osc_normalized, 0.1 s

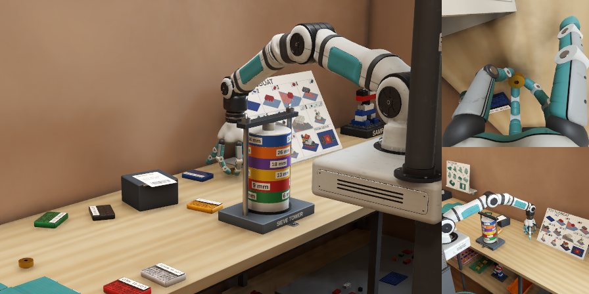R 742 -217 29, 0 1 -100, -31 95 1, 26, tips 0 -17 146, 101 -33 139, 14 18 146, -13 18 146, -102 -33 139. Base. Camera -659 1411 646, 65 -72 -25, -74 -67 0

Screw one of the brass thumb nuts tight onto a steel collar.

[-0.017, 0.008, 0.121, 0.000, -0.001, 0.033, 0.87, 0.000, 0.000, 0.000, -0.009, 0.001, 0.005, 0.000, 0.000, 0.000, 0.000, 0.000, 0.000, 0.000, 0.000, 0.000, 0.000, 0.000, 0.000]
